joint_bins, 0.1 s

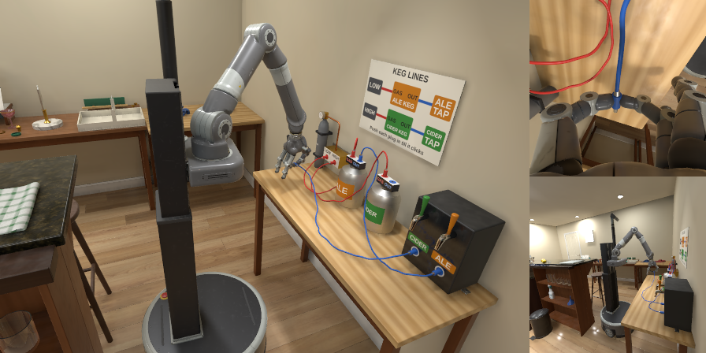R joints -39 39 -13 116 37 20 148, 520 266 888, 14 16 -98, -95 -27 -18, 7, tips 0 -18 157, 30 97 175, 0 12 159, -30 94 176. Torso joints 835. Base. Camera -102 -1112 1610, 28 84 -47, 95 -30 4

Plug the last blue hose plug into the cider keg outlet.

126 121 122 133 121 123 122 0 128 129 128 128 127 128 128 128 128 128 128 128 128 128 128 128
